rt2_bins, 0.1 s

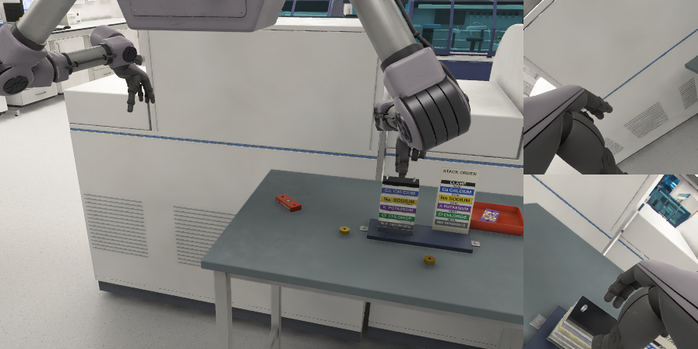R 319 -384 179, 1 1 -100, 100 2 1, 47, tips 15 14 125, 23 76 126, 5 76 126, -12 41 59, -27 39 53. L 397 395 289, 0 0 -100, -100 0 0, 96, tips 15 12 123, 26 -105 124, 5 -106 125, -16 -106 122, -40 -102 103. Base. Camera -837 -344 628, 89 26 -38, 27 -96 -1

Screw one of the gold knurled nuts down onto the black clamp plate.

0 128 128 129 128 128 128 94 128 128 128 128 129 127 128 128 128 128 128 128 128 128 128 128 128 128 128 128 128 0 128 128 128 128 128 128 128 128 128 128 128 128 128 128 128 128 128 128
